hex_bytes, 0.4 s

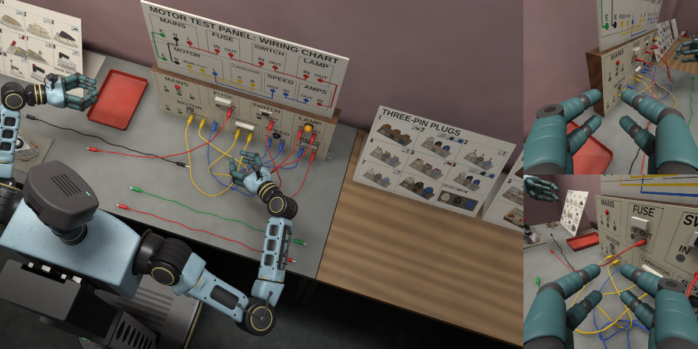R -34 1475 665, -57 30 77, 80 0 60, 22, tips 19 -19 131, 19 19 131, -19 20 131, -19 -19 131. L -482 1411 866, 92 29 27, 29 0 -96, 22, tips 19 19 131, 19 -19 131, -19 -19 131, -19 19 131. Base. Camera 1682, 2 92 39, 100 -2 0

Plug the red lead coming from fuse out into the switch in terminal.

782540BBE800800800CD7800800800800800800800800800800800800803804804800800800CCB800800800800800800800800800800800800800800800
